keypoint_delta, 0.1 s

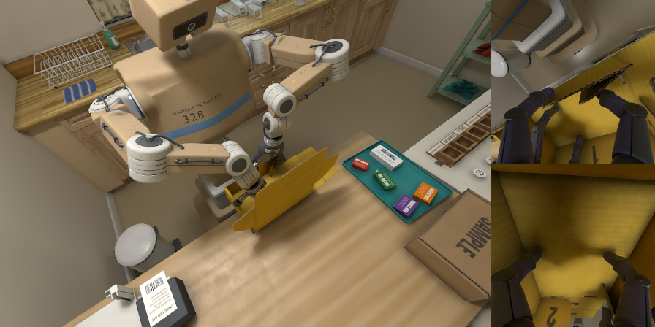R -18 741 381, 19 97 13, -56 -1 83, 92, tips 0 -55 146, 0 54 147. L 3 697 502, -17 99 0, 98 17 4, 57, tips 0 37 146, 0 -36 147. Base. Camera 1609, -9 80 60, 99 12 0

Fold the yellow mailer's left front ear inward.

R499509501503499494498500502t500498500i500499501 L499501502493499499502499494t500499499i500500500 B500500500
